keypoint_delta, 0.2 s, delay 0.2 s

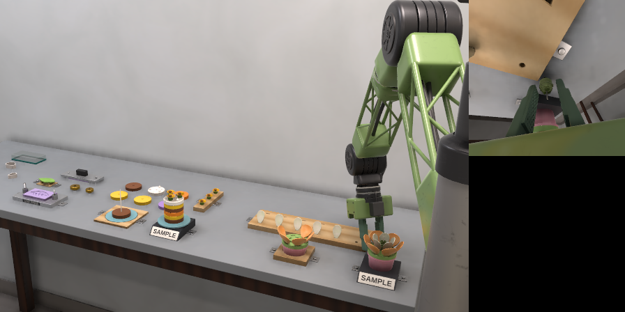R 380 678 1246, 10 94 -33, 95 0 30, 34. Base. Camera 695, 1 32 95, 100 -2 0

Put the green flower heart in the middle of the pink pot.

R500501500512499503488499496 B500500500
